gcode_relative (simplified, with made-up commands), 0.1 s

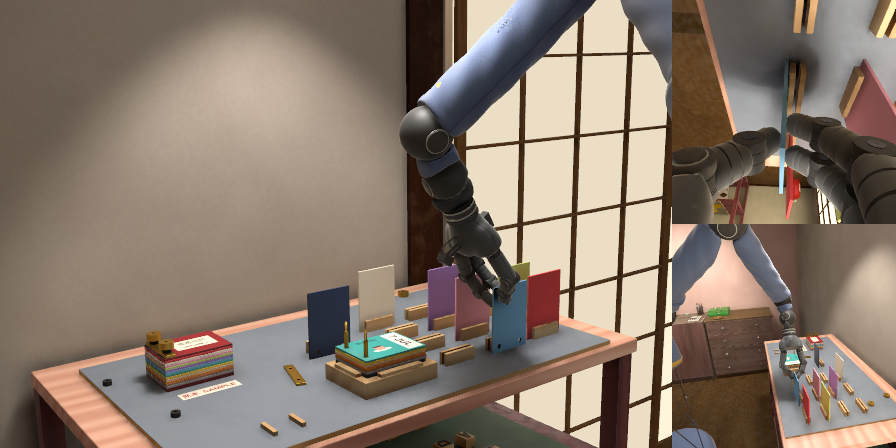R 337 -802 126, -36 -34 -87, 69 -72 0, 2, tips 0 -13 177, 15 10 179, -15 11 178. Base. Camera 377 673 552, 17 -97 -20, -99 -17 -2

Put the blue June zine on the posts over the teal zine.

G91 G1 X0.2 Y-0.2 Z6.8 A0.0 B0.0 C0.0 S0.0
M100 (thumb) 0.0 6.0 -1.6
M100 (index) 0.0 -4.9 -1.6
M100 (middle) 0.0 1.4 -0.6
